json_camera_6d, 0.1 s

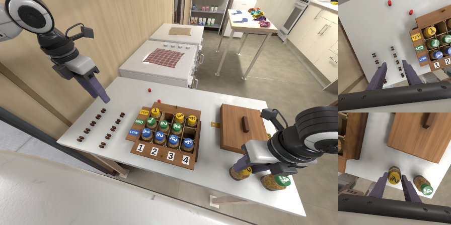R 258 190 393, 0 63 78, 100 6 -5, 45. L -268 -61 452, 5 55 83, 89 35 -28, 51. Base. Head 15 51. Camera 502, 0 -63 -78
{"right": {"position": [0.258, 0.190, 0.393], "rotation": [0.081, -0.776, 0.625, 0.997, 0.063, -0.051], "gripper": 0.045}, "left": {"position": [-0.268, -0.061, 0.452], "rotation": [0.450, -0.757, 0.474, 0.892, 0.352, -0.284], "gripper": 0.051}, "base": [0.000, 0.000, 0.000], "head": [0.260, 0.892]}

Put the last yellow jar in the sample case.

{"right": {"position": [0.258, 0.190, 0.393], "rotation": [0.082, -0.777, 0.625, 0.997, 0.063, -0.051], "gripper": 0.033}, "left": {"position": [-0.267, -0.061, 0.452], "rotation": [0.450, -0.757, 0.474, 0.892, 0.352, -0.284], "gripper": 0.051}, "base": [0.000, 0.000, 0.000], "head": [0.259, 0.891]}
